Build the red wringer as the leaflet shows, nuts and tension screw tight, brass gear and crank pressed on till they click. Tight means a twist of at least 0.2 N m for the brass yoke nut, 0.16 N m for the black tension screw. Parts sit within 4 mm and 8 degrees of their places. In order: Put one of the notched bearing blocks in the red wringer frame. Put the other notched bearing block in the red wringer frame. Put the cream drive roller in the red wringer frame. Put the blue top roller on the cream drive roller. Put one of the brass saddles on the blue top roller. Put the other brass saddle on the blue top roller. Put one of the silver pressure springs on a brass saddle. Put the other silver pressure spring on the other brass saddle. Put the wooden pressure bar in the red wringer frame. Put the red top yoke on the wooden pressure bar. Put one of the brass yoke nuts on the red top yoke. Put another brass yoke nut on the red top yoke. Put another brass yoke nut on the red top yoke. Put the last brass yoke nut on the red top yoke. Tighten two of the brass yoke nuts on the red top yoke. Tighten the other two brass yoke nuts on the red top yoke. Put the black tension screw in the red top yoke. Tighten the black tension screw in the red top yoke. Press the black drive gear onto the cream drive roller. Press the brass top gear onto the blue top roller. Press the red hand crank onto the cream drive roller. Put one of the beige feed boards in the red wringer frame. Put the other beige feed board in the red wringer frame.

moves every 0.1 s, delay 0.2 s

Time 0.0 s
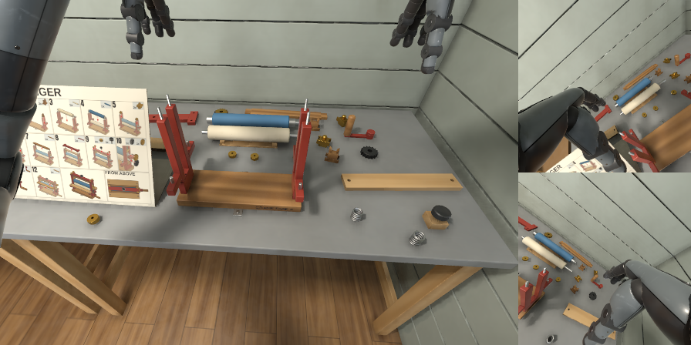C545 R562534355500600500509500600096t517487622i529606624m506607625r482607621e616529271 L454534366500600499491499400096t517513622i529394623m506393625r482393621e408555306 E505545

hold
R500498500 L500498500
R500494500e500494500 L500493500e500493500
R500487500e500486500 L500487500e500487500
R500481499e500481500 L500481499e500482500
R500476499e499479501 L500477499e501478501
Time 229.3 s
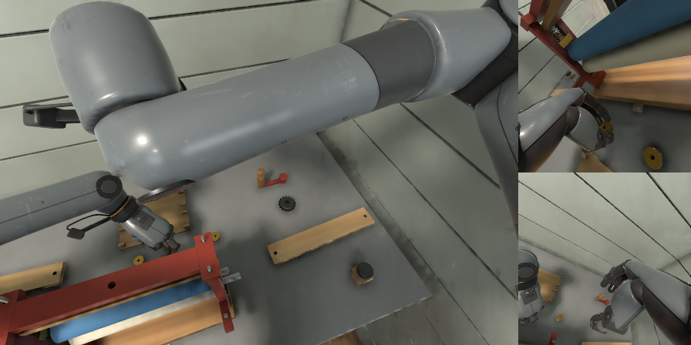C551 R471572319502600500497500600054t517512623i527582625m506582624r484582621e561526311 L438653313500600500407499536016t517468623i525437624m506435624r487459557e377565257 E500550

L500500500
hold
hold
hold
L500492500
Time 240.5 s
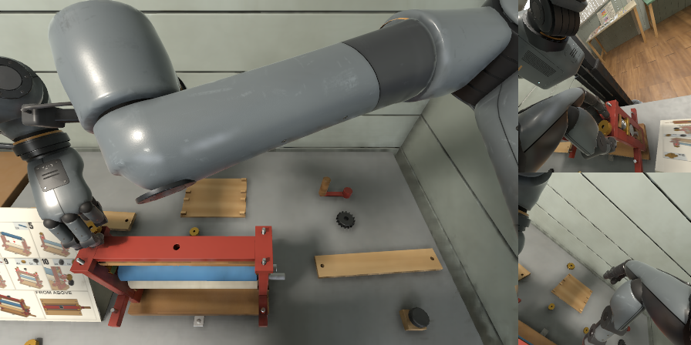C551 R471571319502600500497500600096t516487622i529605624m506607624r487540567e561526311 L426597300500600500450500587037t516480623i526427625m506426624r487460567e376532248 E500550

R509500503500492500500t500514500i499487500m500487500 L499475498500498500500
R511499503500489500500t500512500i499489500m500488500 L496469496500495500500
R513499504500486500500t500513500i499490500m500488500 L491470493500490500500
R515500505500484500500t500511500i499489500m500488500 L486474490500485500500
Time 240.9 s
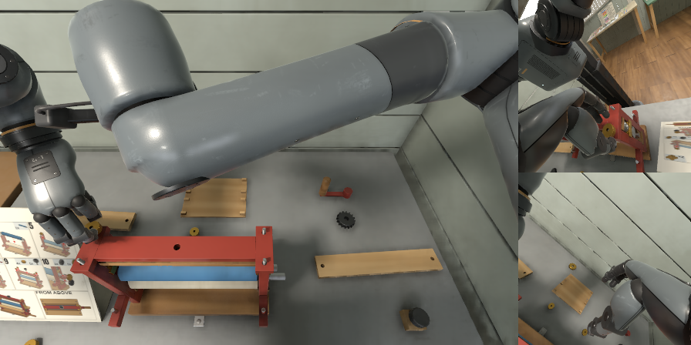C551 R474571320502600500487500599070t517506624i528592625m506593625r487540567e568528310 L426589299500600500448500585037t516480623i526427625m506426624r487460567e377526244 E500550

R516500506500483501500i499489500m500488500 L483477488500482500500
R517500507500483501500i499491500m500495500 L482479487499482500500
R517500507500483500500m500495500 L482480488499482500500e518479470
R517500507500482500500t501504499i500497499m500497499 L482480488500482500500e513490470
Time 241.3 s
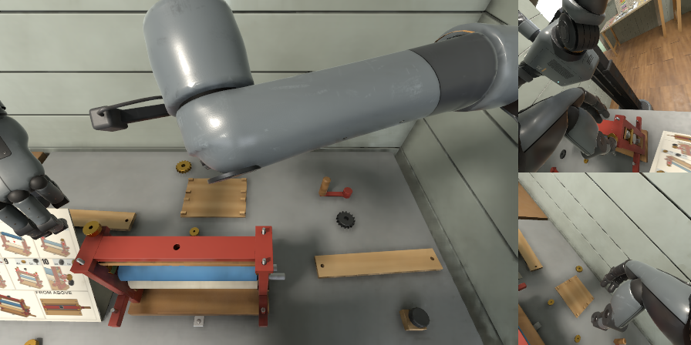C551 R480571323501600501463500593045t517518624i526579625m506579625r487540567e582532307 L419578295500600501429499571037t516480623i526427625m506426624r487460567e386509231 E500550

R516500506500482500500t500499500i500499500m500498500 L482481488500482500500e511496470
R516500506500483500500t500504499i500497499m500497499 L482481487499482500500e508502472
R516500507499483500500t500498500i500500501m500499500 L482480488499482500500e504509473
R516500507499482500500i500501500 L483480489500481500500e503512474
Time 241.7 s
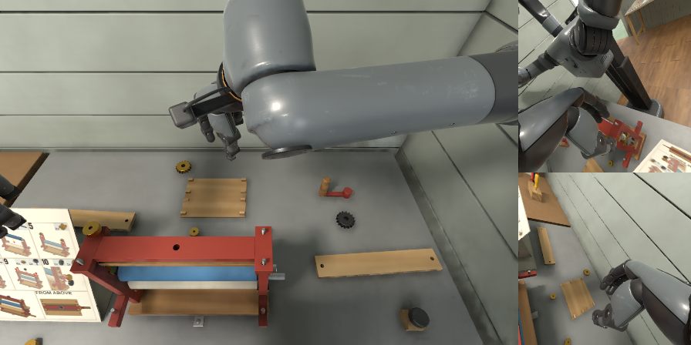C551 R487571326501600501439500580040t517520623i526575625m506576624r487540567e594535302 L411569289500600501413499549037t516480623i526427625m506426624r487460567e391507217 E500550

R517500507500482500500t500498501i500501500 L485480491500481500500e502513477
R517500507500483500500 L488480493499482499500e502512482
R517501506500483500500 L491480497499482499500e501511487
R516502506500482500500 L493480501500482500500e501509489
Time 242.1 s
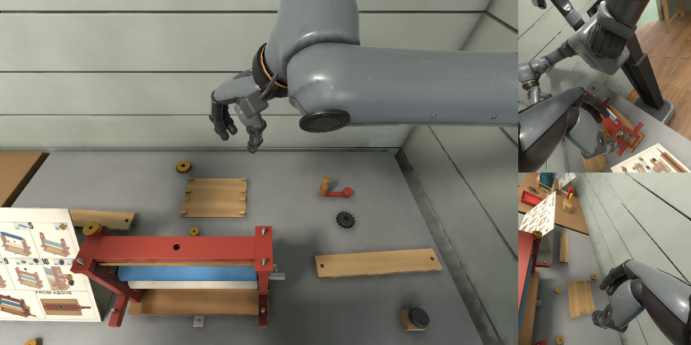C551 R494572329501600501420500560040t517518623i526575625m506575624r487540567e603537295 L405560285500600501402500522037t516480623i526427625m506426624r487460567e393512207 E500550

R515505507500482500500 L496480504500482500500e500509492
R514511506500483500500 L499480507500482500500e497511495
R513519506500483499500 L502480511500482500500e493513499
R512527505499482499500 L504480514500482500500e491513503
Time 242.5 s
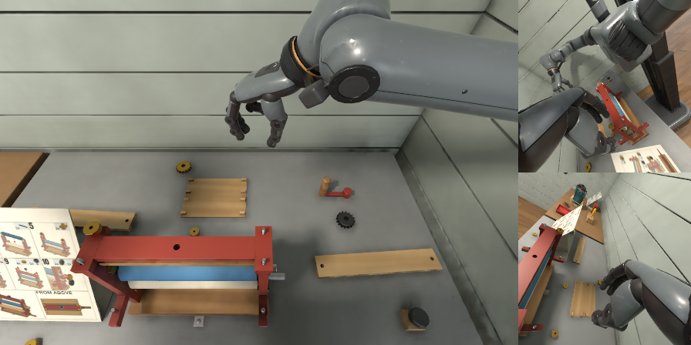C551 R500573331500600501408500540040t517519624i526575624m506575624r487540567e607538292 L402552285500600500400500497037t516480623i526427625m506426624r487460567e393515203 E500550

R509536504499482500500 L507481517500482499500e490513506
R507544503500483500500 L509481518500482499500e490512508
R505549502500486500500 L509480519500482500500e490510510
R503551501500488500500 L510479519500482500500e489509512
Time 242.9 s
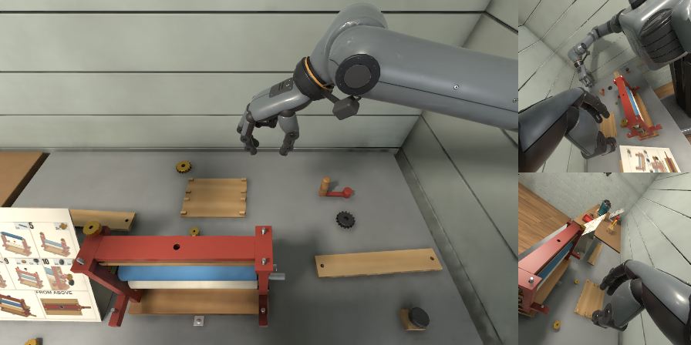C551 R506587333500600500401500510040t517519624i526575624m506575624r487540567e608547291 L404542292500600500406500466037t516480623i526427625m506426624r487460567e388522205 E500550

R502552500500489499500 L510480519500482500500e490506514
R500552499500489499500 L509480519500481499500e494500512
R500552500500489500500 L509480518501482499500
R500551500500490500500 L509481517501483500500
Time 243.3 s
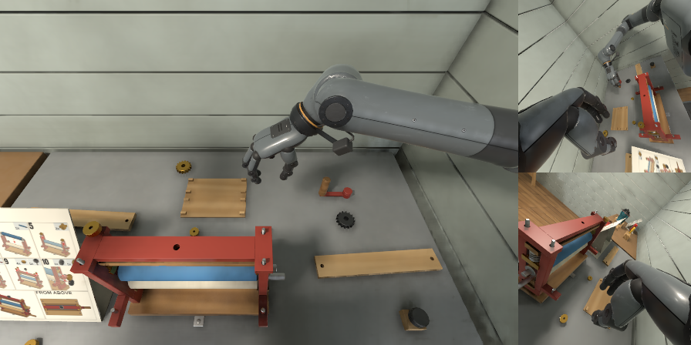C551 R507606334500600500400500494040t517519624i526575624m506575624r487540567e607555292 L408534300499600500417499445037t516480623i526427625m506426624r487460567e385524210 E500550

R500550500501490500500 L509484516500485500500
R501548500501490500500e489520503 L507486513500487500500
R500542500500492500500e489517503 L504489510501490500500
R500534499500494500500e490515502 L503493506501494500500
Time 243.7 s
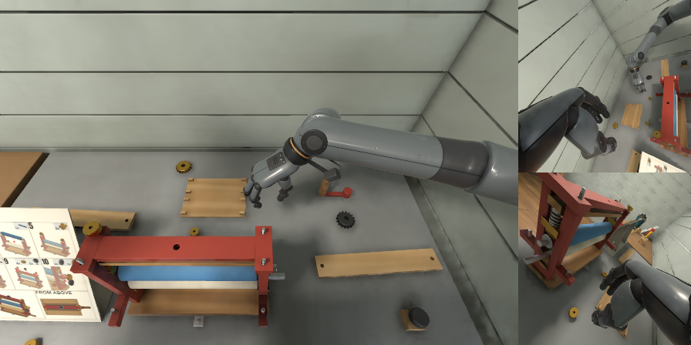C551 R507629334500600500403500477040t517519624i526575624m506575624r487540567e602566294 L412526307500600500434500425037t516480623i526427625m506426624r487460567e383522215 E500550

R500525499500495500500 L502497503500497499500
R500517500501496500500 L501499500
R500509500
hold
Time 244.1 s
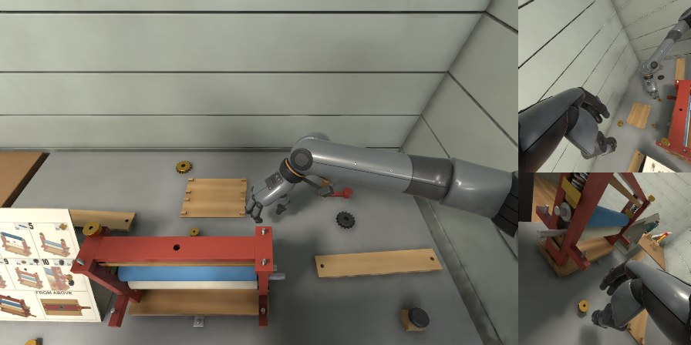C551 R507646334500600500406500466040t517519624i526575624m506575624r487540567e597574295 L413523311500600500443500418037t516480623i526427625m506426624r487460567e383521218 E500550

L500500500
hold
R500501500
R500506498
R500511496
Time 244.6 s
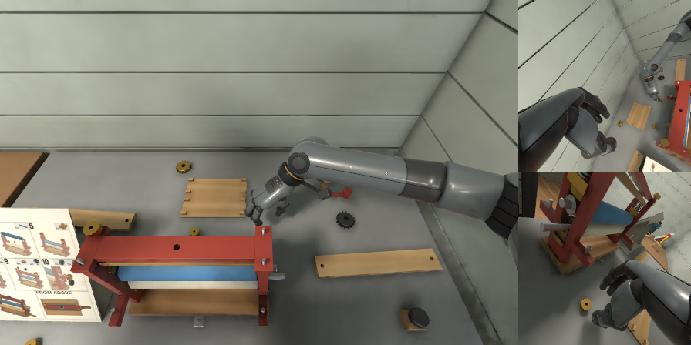C551 R507647334500600500406500466040t517519624i526575624m506575624r487540567e597574295 L413523311500600500443500418037t516480623i526427625m506426624r487460567e383521218 E500550

R499516495
R499520495
R499520495
R500517496
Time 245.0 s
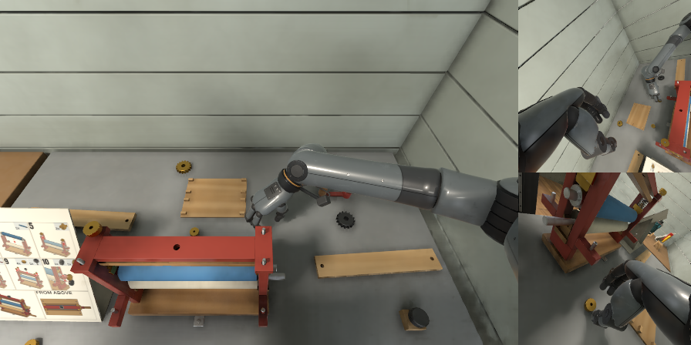C551 R506653332500600500406500466040t517519624i526575624m506575624r487540567e596576295 L413523311500600500443500418037t516480623i526427625m506426624r487460567e383521218 E500550

R500515498
R500514499
R500514500
R500512500
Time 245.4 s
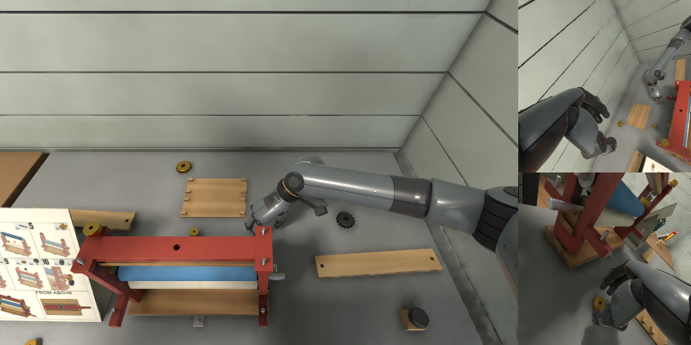C551 R506661331500600500406500466040t517519624i526575624m506575624r487540567e594581293 L413523311500600500443500418037t516480623i526427625m506426624r487460567e383521218 E500550

R500507500
hold
hold
Rt500503499i500498500m500499500
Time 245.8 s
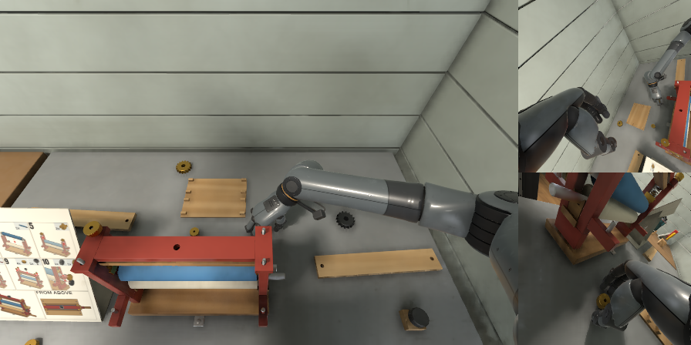C550 R506664331500600501406500466040t517518624i526575624m506575624r487540567e593582294 L413523311500600500443500418037t516480623i526427625m506426624r487460567e383521218 E500550

Rt500509499i499493500m500493500
Rt500513500i499489501m500489501
Ri499489500m500489500
Ri499488499m500490500
Rt501508498i499493498m500496498r500500499
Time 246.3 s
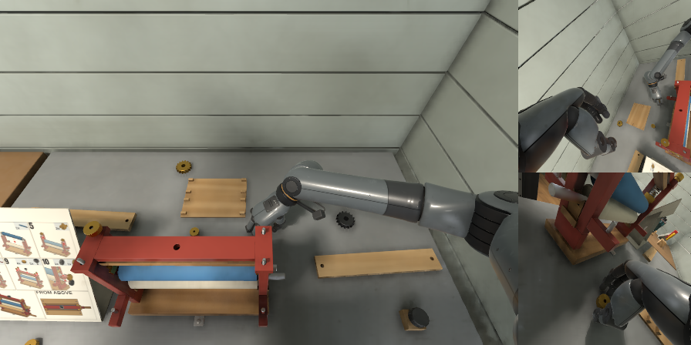C550 R506664331500600500406500466029t517525623i526571625m506569624r487540567e593583293 L413523311500600500443500418037t516480623i526427625m506426624r487460567e383521218 E500550

Rt502520493i499492497m500490495r500500497
Rt503530487i499488495m500486492
Rr500500497
Rt503529488i499486496m500483493r500500497
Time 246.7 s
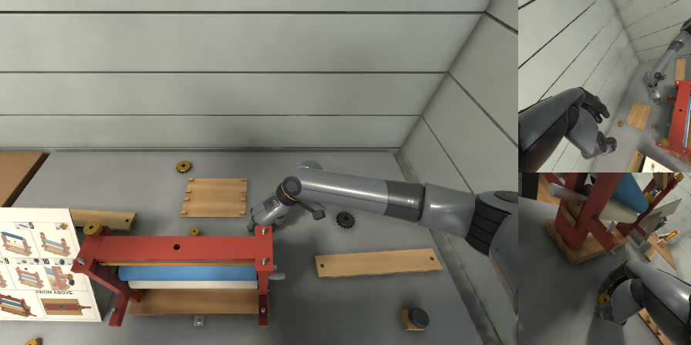C550 R506664331500600501406500466017t517531623i525564624m506564624r487540565e593582293 L413523311500600500443500418037t516480623i526427625m506426624r487460567e383521218 E500550

Rt502525490i499489497m500483493r500500497
R500497499i499488497r500500497
R501492499t503527488i499488496m500482492r500500497e503493503
R500487501t502522492i499491497m500485494
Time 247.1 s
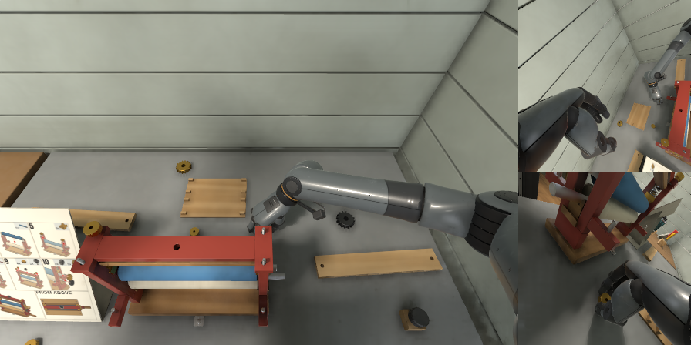C550 R506664331500600501406500466014t517533623i525562624m506565624r487540561e593582293 L413523311500600500443500418037t516480623i526427625m506426624r487460567e383521218 E500550

R500485501t501519494i500493498m500486495r500501497
R500482500
R500480500t501519493
R500483500
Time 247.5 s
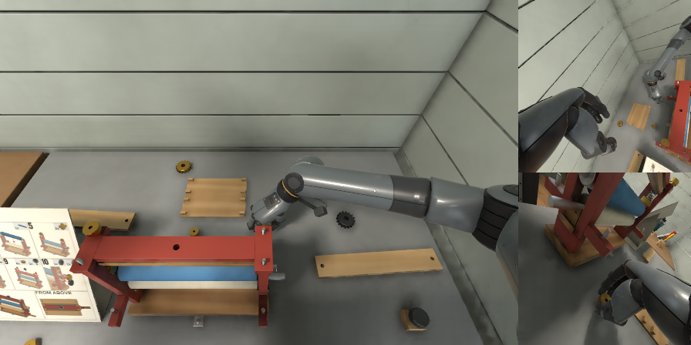C551 R506659331500600500406500466015t517532623i525562624m506565625r487541558e596578294 L413523311500600500443500418037t516480623i526427625m506426624r487460567e383521218 E500550

R500487500r500501499
R500493500
hold
hold
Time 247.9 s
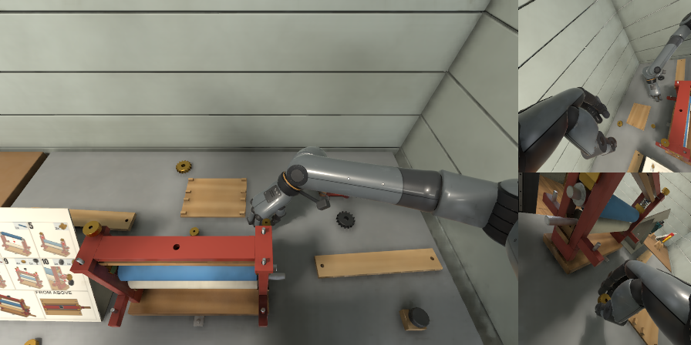C551 R506652331500600501406500466015t517532623i525562624m506565625r487542557e597576294 L413523311500600500443500418037t516480623i526427625m506426624r487460567e383521218 E500550

R500491500499499500500
R500482500499498500500
R500473500500497500500
R500465500500496500500
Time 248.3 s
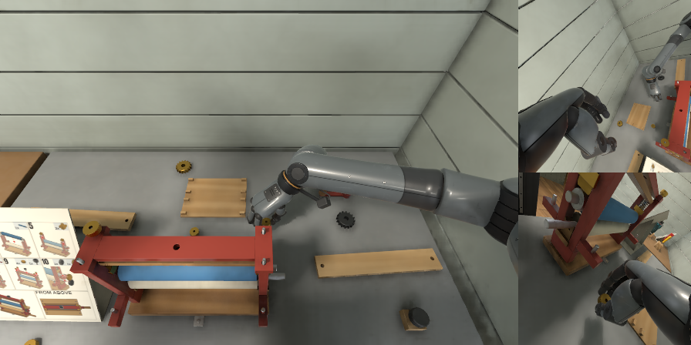C551 R506650331500600500406500465015t517532623i525562624m506565625r486542556e597575294 L413523311500600500443500418037t516480623i526427625m506426624r487460567e383521218 E500550

R500456500500495500500e505478505
R500449500500494500500t502521492m500485493r500501500
R500447500500493500500t502524491i499491497m500484493
R500446501500493500500t502527489i499490497m500482492
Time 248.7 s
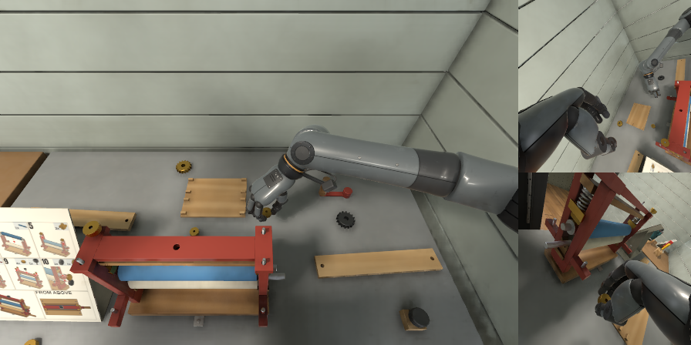C551 R506632331500600501409500458015t517532623i525562624m506565625r486542556e600566296 L413523311500600500443500418037t516480623i526427625m506426624r487460567e383521218 E500550

R500446500499494500500t503528488i499489496m500482491
R500446499499494500500e496476507
R499446498499492500500e497476506
R499446496499490500500e494478507
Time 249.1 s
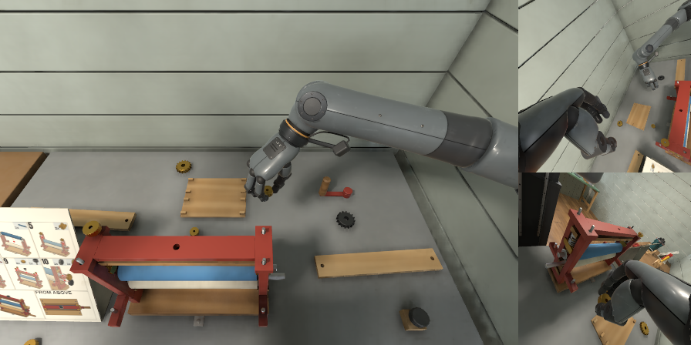C551 R506611331500600501413500450015t517532623i525562624m506565625r486543556e600559298 L413523311500600500443500418037t516480623i526427625m506426624r487460567e383521218 E500550

R499449491500488500500
R498455485500485500500
R498471479499483500500
R498486474499482500500
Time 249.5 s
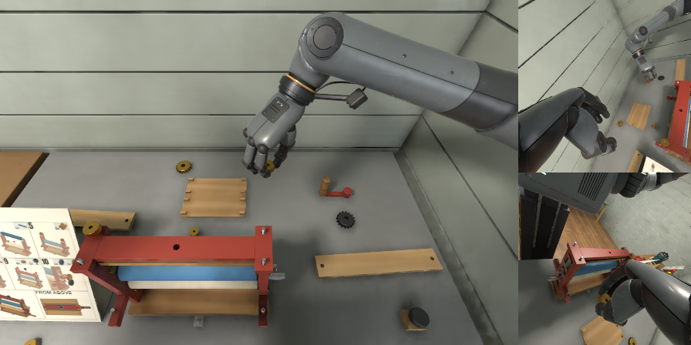C551 R506588329499600501421500438014t517532623i525562624m506565625r486543556e598549300 L413523311500600500443500418037t516480623i526427625m506426624r487460567e383521218 E500550

R497495472500481500500
R497499472500481500500
R497500472500482500500t502525490i500492497m500483492e493499504
R497501471500482500500t501519493i500495499m500486494e493499504
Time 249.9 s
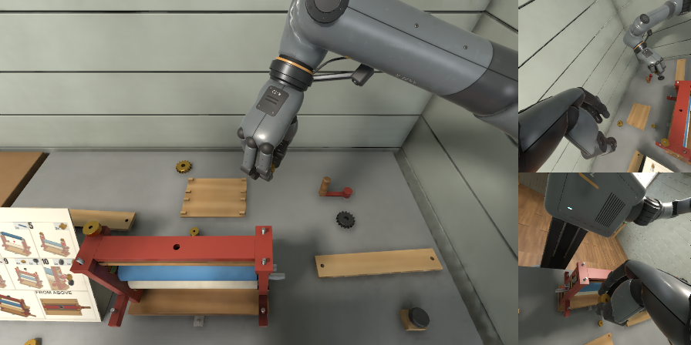C551 R505580318499600501441500419014t517532623i525562624m506565625r486543556e595548302 L413523311500600500443500418037t516480623i526427625m506426624r487460567e383521218 E500550

R498502472500482500500e493501505
R498506475499483500500
R498515481499486499500i500494498
R499522488500490500500
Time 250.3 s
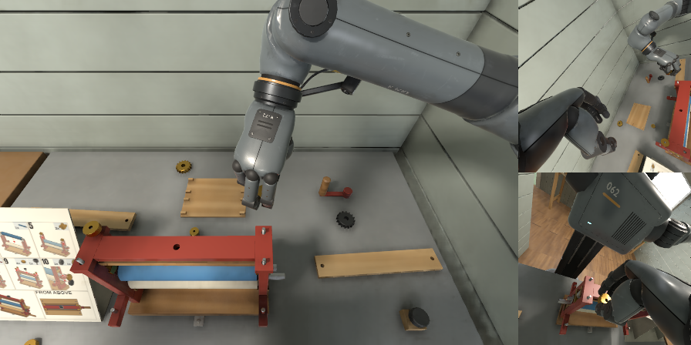C551 R504580304499600501469500405015t517532623i525562625m506565625r486543556e591548305 L413522311500600500443500418037t516480623i526427625m506426624r487460567e382521219 E500550

R500522495500494500500
R500517498500497500500
R500509500
R500502500
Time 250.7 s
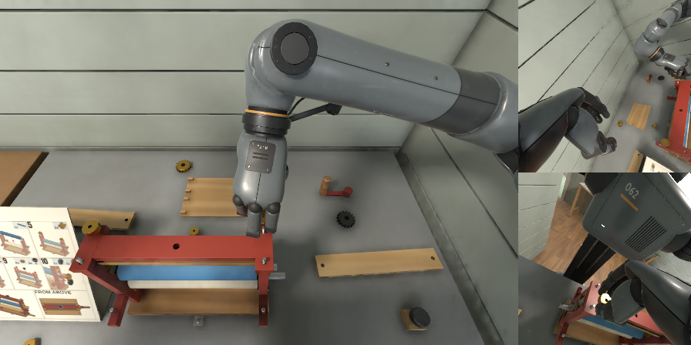C551 R504589299499600500482500402015t517532623i525562624m506565625r486543556e589553305 L413522311500600500443500418037t516480623i526427625m506426624r487460567e382521218 E500550

R500500500500500500500
hold
Le501494496
R501504500
R502508500
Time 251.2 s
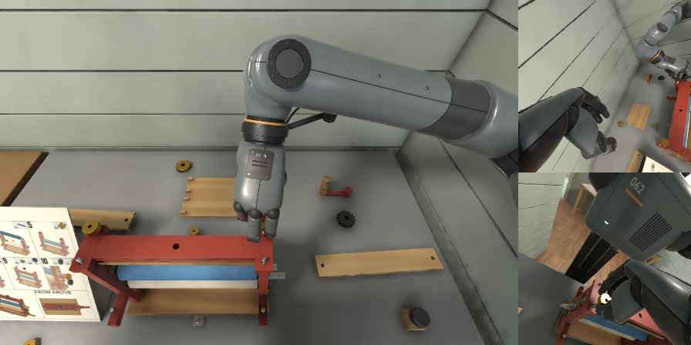C551 R504590299499600500483500401015t517532623i525562624m506565625r486543556e590553305 L413522311500600500443500418037t516480623i526427625m506426624r487460567e383520218 E500551

R502508500499500500500
R501506501
R500505501
R500504500
